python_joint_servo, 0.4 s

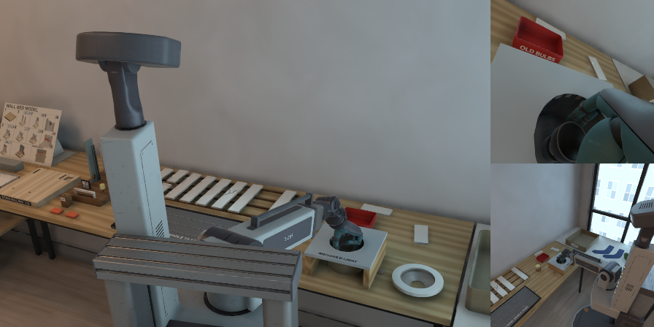R joints 22 77 37 -16 -48 31, 596 -242 71, -5 6 -100, 71 -70 -8, 57, tips 15 12 122, 24 83 123, 6 85 123, -8 31 78, -18 32 70. Torso joints 692. Base. Camera -1056 -375 1196, 87 25 -43, 25 -97 -6
arm.servo_j([0.381, 1.350, 0.037, -0.279, -0.836, 0.540])
arm.gripper.move(0.057)
arm.move_thumb(0.015, 0.012, 0.122)
arm.move_index(0.024, 0.083, 0.123)
arm.move_middle(0.006, 0.085, 0.123)
arm.move_ring(-0.008, 0.031, 0.078)
arm.move_little(-0.018, 0.032, 0.070)
torso.move(0.692)
base.move(0.000, 0.000, 0.000)

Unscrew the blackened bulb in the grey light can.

arm.servo_j([0.266, 1.373, 0.099, -0.588, -1.342, 1.567])
arm.gripper.move(0.058)
arm.move_thumb(0.015, 0.011, 0.122)
arm.move_middle(0.005, 0.087, 0.123)
